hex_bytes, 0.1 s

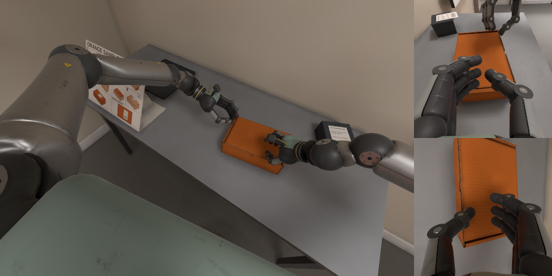R 234 558 352, -26 77 58, 37 -47 80, 25, tips 0 -22 145, 23 20 146, 0 20 146, -23 20 147. L 97 537 480, 79 43 -44, -53 12 -84, 4, tips 0 12 143, 23 -11 146, 0 -10 146, -23 -12 146. Base. Head 24 54. Camera 690, 0 82 58, 100 0 0

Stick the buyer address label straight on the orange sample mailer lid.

6FC8417A677A7E97ABD6580082C7F38007EA7FA8007EE8008007F17FA8207908607956D1861FFF8007B17DC8008247EE8008327F38008227ED800800800800800
